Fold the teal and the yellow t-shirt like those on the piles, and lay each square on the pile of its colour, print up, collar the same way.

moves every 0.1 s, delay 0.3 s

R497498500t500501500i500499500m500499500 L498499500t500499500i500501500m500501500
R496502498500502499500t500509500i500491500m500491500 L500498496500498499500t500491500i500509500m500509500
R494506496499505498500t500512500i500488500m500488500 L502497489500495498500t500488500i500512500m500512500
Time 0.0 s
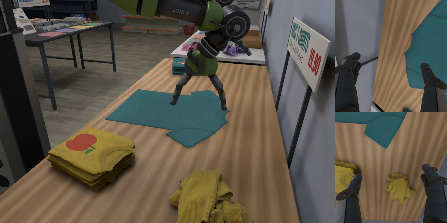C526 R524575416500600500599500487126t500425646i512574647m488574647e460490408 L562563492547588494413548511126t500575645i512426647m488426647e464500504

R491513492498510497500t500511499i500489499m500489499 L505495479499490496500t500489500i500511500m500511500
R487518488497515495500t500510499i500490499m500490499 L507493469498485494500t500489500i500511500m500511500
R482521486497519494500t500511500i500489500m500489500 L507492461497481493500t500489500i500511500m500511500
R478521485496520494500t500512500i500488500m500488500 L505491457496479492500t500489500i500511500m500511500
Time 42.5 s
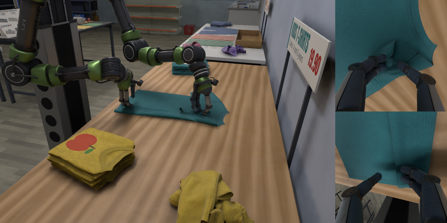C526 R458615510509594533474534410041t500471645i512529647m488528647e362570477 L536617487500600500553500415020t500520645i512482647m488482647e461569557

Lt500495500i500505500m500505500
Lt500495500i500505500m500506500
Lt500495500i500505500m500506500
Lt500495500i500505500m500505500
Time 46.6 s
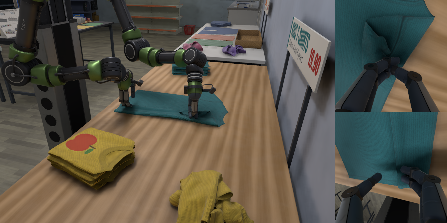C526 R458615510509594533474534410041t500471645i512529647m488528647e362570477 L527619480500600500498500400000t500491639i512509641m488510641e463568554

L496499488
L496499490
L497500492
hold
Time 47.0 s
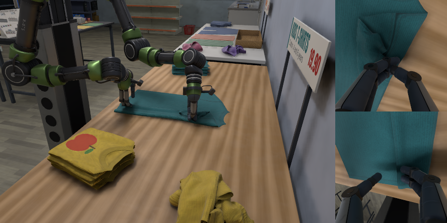C526 R458615510509594533474534410041t500471645i512529647m488528647e362570477 L526619476500600500498500400000t500491639i512509641m488510641e463567552

hold
hold
hold
R499492502498500500500t500495500i500504500m500505500 L499489501t500487490i500510493m500510493
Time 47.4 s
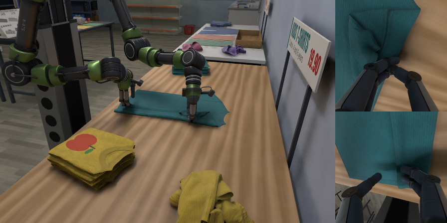C526 R458615510509594533474534410041t500471645i512529647m488528647e362570477 L526620474500600500498500400000t500491639i512509641m488510641e463566551

R499484503496500501500 L500479502t500505500i500493501m500493501
R500473501493500502500i500504500 L502466509t500526506i500474505m500474505
R501469498491500503500 L505460519t500532507i500469505m500470505
R504472492490500503500 L509463533500502500500
R507480487490500503500 L512471545500504500500t500529508i500472507m500472507
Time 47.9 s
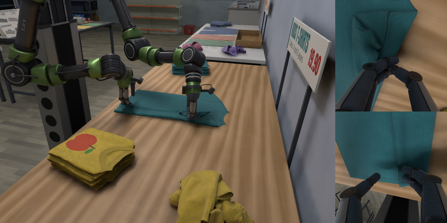C526 R458611510508595530474531408049t500466645i512532647m488532647e362571476 L526614474500600500498500400000t500494638i512506641m488506640e463566551

R511489483492500502500 L513481553500505501500t500519504m500481504
R514494481493500502500 L512487556500506501500t500507501i500493501
R517498481494500502500 L509493558501506500500
R519500481494500502500 L507496559501507500500
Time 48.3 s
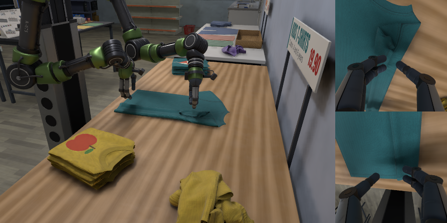C526 R460603506505598519473520406050t500466645i512533647m488533647e368573475 L529604486500600499495499400028t500523645i512478646m488478646e464568556

R521501482495500501500 L503498559501507500500
R524502484495500501500 L501499560500506500500
R529503486495500501500 L496501559500506500500
R533502488495500501500 L491501559500506500500
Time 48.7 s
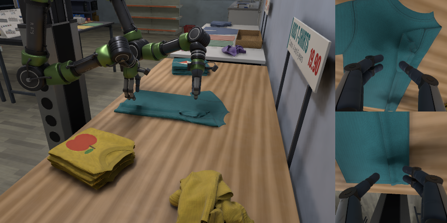C526 R466603500504599513473514405050t500466645i512533647m488533647e377576477 L532602506500600500488500401034t500526645i512475646m488475646e462571564

R537502491496501501500 L484502557501506500500
R541501494496501501500 L478502555501505501500
R545500498496501501500 L472502552501504501500
R549499502496501501500 L467502549501504501500
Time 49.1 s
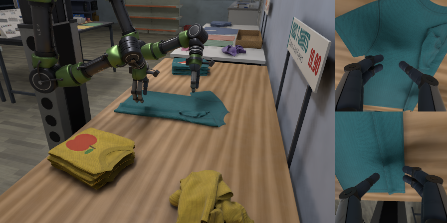C526 R476604496502600508473508404050t500466645i512533647m488533647e389578477 L530603525501600499481499402034t500526646i512475647m488475646e457574573

R552498506497502500500 L462502545501504500500
R554498510497502500500 L458502542
R554498514498502500500 L455502538500503500500
R554498517498502500500 L453502534
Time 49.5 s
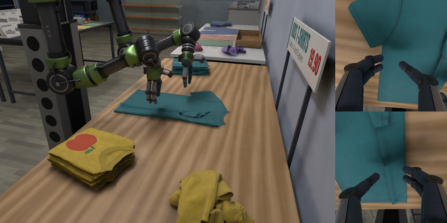C526 R492604496501600504471504404050t500466645i512533647m488533647e405579477 L520603541500600500476500403034t500526646i512475647m488475646e446577579

R554499521498502500500 L453502530
R553499525498502500500 L452503525501501501500
R551499529 L453503521501501501500
R548500532499502500500 L453504517
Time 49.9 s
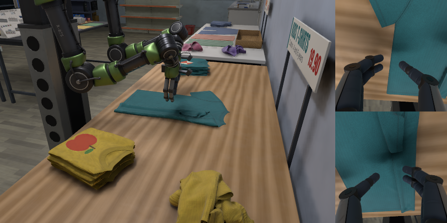C526 R510604501500600501469501405050t500466645i512533647m488533647e423576478 L505604553500600499474499404034t500526646i512475647m488475646e430579583

R545501536 L455504512500501500500
R542502540499502499500 L457504507
R538503544 L460505503
R535504546500501499500 L462505499
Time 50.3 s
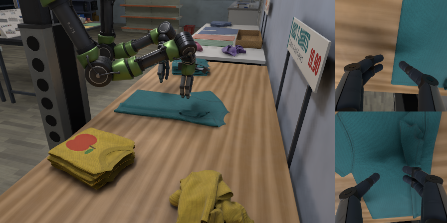C526 R526605511499600500467499406050t500466645i512533647m488533647e439570482 L490606559500600500473500404034t500526646i512475647m488475646e413577585

R532505548 L464506496
R530506549501501499500 L466506493
R527506551501501499500 L467506491
R525506550 L469506490
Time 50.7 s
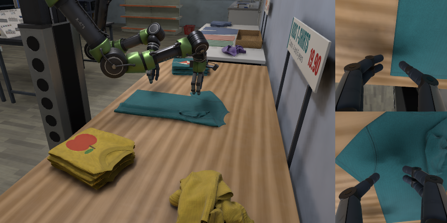C526 R539606526499600499466499406050t500466645i512533647m488533647e450563489 L478607559500600500472500404034t500526646i512475647m488475646e400574587

R521505544501501499500 L474505490
R516504534 L479504492
R509503521 L487502494
hold
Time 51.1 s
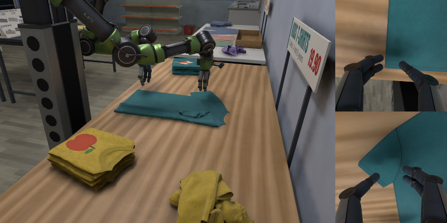C526 R548608542499600499465499406050t500466645i512533647m488533647e460554498 L468609556500600500472500404034t500526646i512475647m488475646e390570593

hold
hold
hold
hold
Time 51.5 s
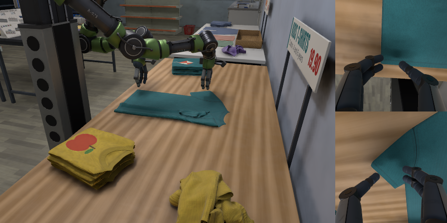C526 R550609547499600500465500406050t500466645i512533647m488533647e463551501 L465610555500600500472500404034t500526646i512475647m488475646e388568595

hold
hold
R499499498 L499500499
L499500498
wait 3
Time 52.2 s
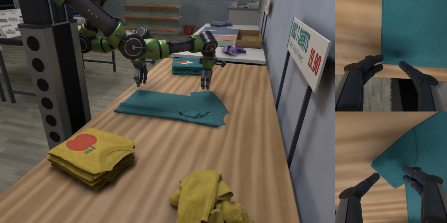C526 R550609547500600500465500406050t500466645i512533647m488533647e463551500 L465610555500600500472500404034t500526646i512475647m488475646e388568595

R498501500 L499502500
R499505500 L499505500
R499510501 L499509500
R500513501 L499513500
R500515501 L500515501
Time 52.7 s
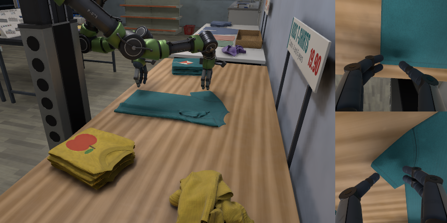C526 R550610547500600500465500406050t500466645i512533647m488533647e463551500 L465611555500600500472500404034t500526646i512475647m488475646e388568595

R500516501 L500515501
R500517501 L499515501
R500516502 L499515500
R499514501 L499513500
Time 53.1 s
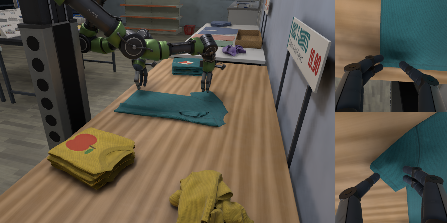C526 R550614548500600500465500406050t500466645i512533647m488533647e464550501 L465615555500600500472500404034t500526646i512475647m488475646e387568595

R499510501 L499510500
R499506500
hold
hold
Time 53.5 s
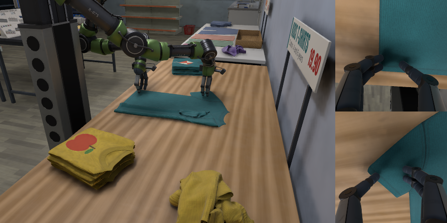C526 R551620548500600500465500406050t500466645i512533647m488533647e465548501 L465620555500600500472500404034t500526646i512475646m488475646e387568595

hold
R499502499t500504500i500496500m500496500 L499502500t500496500i500504500m500504500
R499503499i500495500m500495500 L499503499t500495500
R498503498t500505500 L499503498t500495500i500504500m500504500
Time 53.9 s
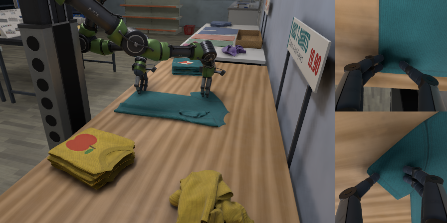C526 R551620548500600500465500406051t500466645i512533646m488533646e465548502 L465620555500600500472500404034t500526646i512475646m488475646e387568595

R497503496t500504500i500495500m500495500 L498503496t500495500i500504500m500504500
R497503495t500504500i500495500m500495500 L498502495t500495500i500504500m500504500
R497503494t500504500 L497502495t500495500i500504501m500504501
R497503494t500504500i500496500m500495500 L497502495t500495500i500504501m500503501
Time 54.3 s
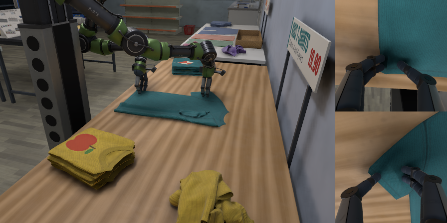C526 R551620548500600500465500406042t500470645i512530646m488530646e465548502 L465620555500600500472500404025t500521645i512479646m488479646e387568595

R496503494t500504500i500496500 L497502494t500495500i500504500m500504500
R496503494t500504500i500496500m500496500 L497503494t500495500i500505500m500505500
R496503494t500504500i500496500m500496500 L497503494t500495500i500505500
R496503493t500504501i500496501m500496501 L497502494t500496500m500504500
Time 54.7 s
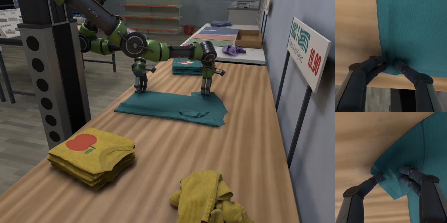C526 R550620547500600500465500406033t500475645i512524646m488524646e464549501 L465620553500600500472500404015t500515645i512484646m488483646e387568597

R496503493t500504501i500497501m500496501 L497502494t500496500i500504500m500504500
R496503493t500504500i500497500m500496500 Lt500496500i500504500m500504500
R496503493t500505500i500496500m500495500 Lt500496500i500504500m500504500
R496503493t500505500i500496500m500496500 Lt500496500i500504500m500504500
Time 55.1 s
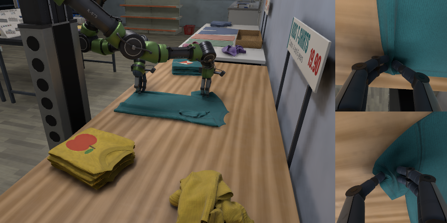C526 R550620545500600500465500406023t500479646i512519646m488519646e463551500 L464620552500600500472500404004t500509645i512488646m488488646e388568599

R496503493t500505500i500497501m500496501 Lt500495500i500501500m500505500
R496503493t500505500i500497501m500496501 Lt500500499m500505500
R496503493t500505500i500496500m500496500 L499503499m500506500
Rt500505500i500496500m500496500 Lt500493497i500506498m500505498
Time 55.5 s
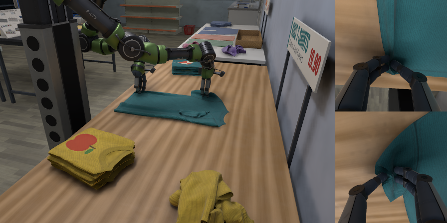C526 R549620544500600501465501406012t500484645i512514646m488513646e462552499 L464620551500600500473500404000t500507646i512489647m488490647e388568599

Rt500505500i500496500m500496500 Lt500480490i500515493m500513493
Rt500505500m500496500 Lt500470481i500524488m500521488
Rt500505500i500496500m500496500 Lt500467478i500526486m500525486
Rt500499500i500496500m500495500
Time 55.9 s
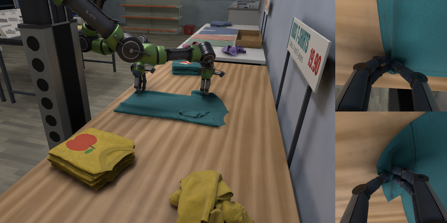C526 R549620543500600501465501406002t500490645i512509646m488508646e461553498 L464620551500600500472500404000t500507645i512489646m488492646e389568599

Rt500499500i500495500
Ri500495500m500494500 Lt500470479
Ri500495500m500499500
Rt500507497i500495498m500494497
R498504499t500520490i500486492m500484492
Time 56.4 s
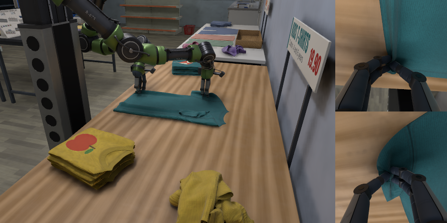C526 R548620542500600500465500406000t500489646i512506647m488505647e461553498 L464620551500600500472500404000t500504644i512491646m488492646e389568599

Rt500530481i500477486m500476486
Rt500533478i500475484m500473484
Ri500475485
hold
R498500498 L498501499501500500500
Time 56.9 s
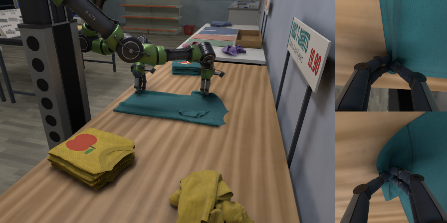C526 R548620542500600500465500406000t500491645i512503646m488504646e461553498 L464620551500600500472500404000t500504644i512491645m488493646e389568599

R498496497502500499500 L498498498502500499500
R497489494504500498500 L498495496505500499500
R497481491506499498500 L497491495507500498500
R496474488508499497500 L497488493509500497500
R496472486509498497500 L496486492510500497500
R495472484510498497500 L497486491511500497500
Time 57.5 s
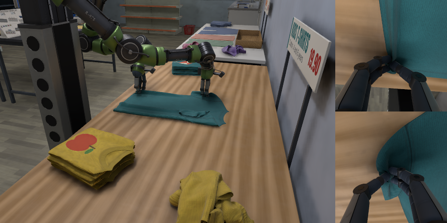C526 R548619541501600503465503406000t500491645i512503646m488504646e459556496 L464620550501600503472503404000t500504644i512492645m488493646e390568602

R495473483510498497500 L496488491511500497500
R494476481510498497500 L497489491511500497500
R493478479510499497500 L496491491511500497500
R492480477511498497500 L496493491511500497500
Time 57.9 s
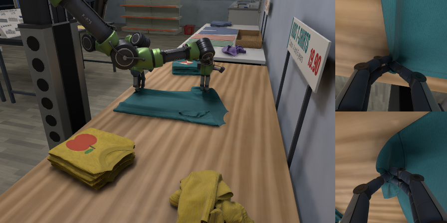C526 R547610537504599513467513407000t500491645i512503646m488504646e455560491 L463616548504599514473515405000t500504644i512492645m488493646e398570607

R492482475511499497500 L496495490510500496500
R491485473511498496500 L496496490510500497500
R491488472511499496500 L496497490510500497500
R491491471511498496500 L496498491510500497500
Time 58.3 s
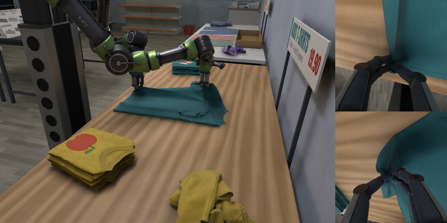C526 R545603531507597524469525408000t500491645i512503646m488504646e451564485 L462613546507596526473527408000t500504644i512492645m488493646e407572609

R491493470511499496500 L495500491510500497500
R490495470511498497500 L495501491510500497500
R490498470511499496500 L495501490510500497500
R490502470511499496500 L496501490510500497500
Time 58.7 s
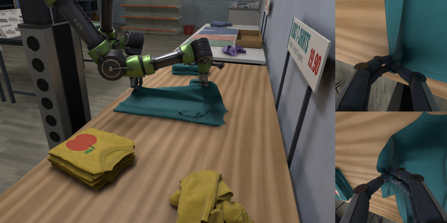C526 R543599522511592536472538412000t500491645i512503646m488504646e446567479 L462612543510592537474539411000t500504644i512492645m488493646e414574607

R490505470512499496500 L496501490510500497500
R491508471511499496500 L496502491510500497500
R491511472511499497500 L496502492509500497500
R492515475510499497500 L496503492509500497500
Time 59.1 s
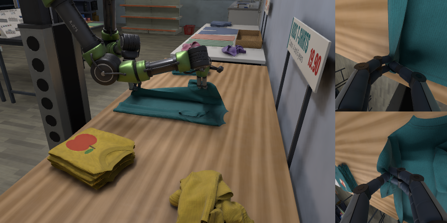C526 R540599512514587548475550417000t500491645i512503646m488504646e442569474 L461612540513587548476549416000t500504644i512492645m488493646e420576602

R492518477510500497500 L496503493508500498500
R493521479509500497500 L497504493507500498500
R494523481509500497500 L497504494505500498500
R495522485507500498500 L498505496504500498500
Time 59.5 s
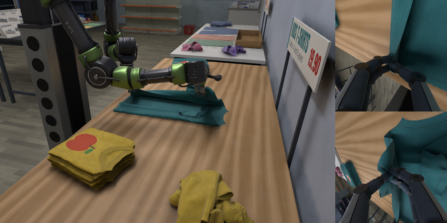C526 R538602504517579558478561424000t500491645i512503646m488503646e439570470 L460613538516581557478559422000t500504644i512492645m488493646e424578597

R496519488506500498500 L498504497503500499500
R497513493 L498503498
R498507496502500499500
L499501500501500500500
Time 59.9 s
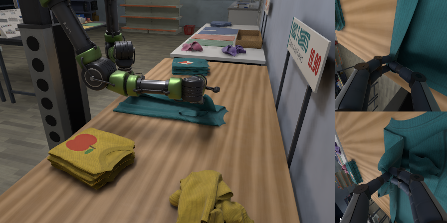C526 R536609498519573566480569430000t500491645i512503646m488503646e438570468 L459614536518577562479564426000t500504644i512492645m488493646e426578594

hold
R499500500
hold
hold
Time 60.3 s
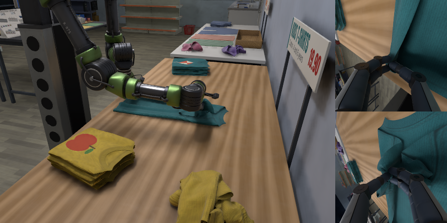C526 R536612496520571568481571432000t500491645i512503646m488503646e439570467 L459615535518576563479565427000t500504644i512492645m488493646e426578593

hold
L499499501
R500500502 L499499502
hold
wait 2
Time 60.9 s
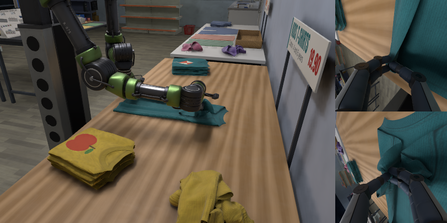C526 R536612496520571568481571432000t500491645i512503646m488503646e439570467 L459615535518576563479565427000t500504644i512492645m488493646e426578593

R499499500
hold
Rt500531480i500477486m500475485 Lt500471480i500523488m500524487
Rt500521487i500487492m500485491 Lt500482488i500514493m500514492
Rt500500497i500506499m500505498 Lt500506498i500495499m500495499
Rt500485501i500520501m500520501 Lt500523501i500482501m500481501
Rt500482502i500523501m500522501 Lt500526502i500479501m500478501
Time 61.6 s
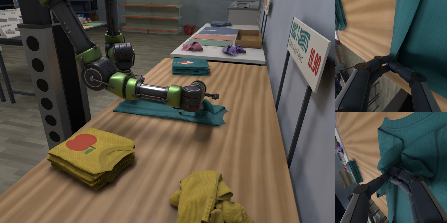C526 R536612496520571568481571432000t500491645i512503646m488504646e439570467 L459615536518576563479565427000t500504644i512492645m488492646e426578593

Rt500484502m500519501 Lt500521502m500483501
Rt500493500i500508500m500508500 Lt500508501i500493501m500493501
Rt500498500i500502500m500502500 Lm500498500
Rm500499500 Lt500499500
